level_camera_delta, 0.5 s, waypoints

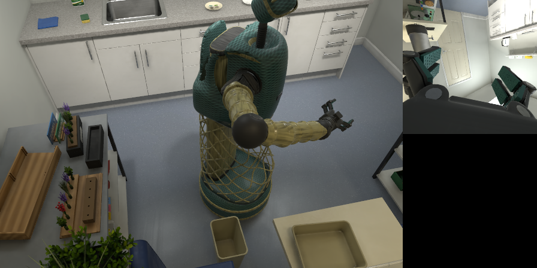R 645 1064 1083, 66 24 71, -59 -42 69, 112. Base. Camera 1463, -1 74 67, 100 2 0

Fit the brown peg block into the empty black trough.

R499499499500500500500 B500500409
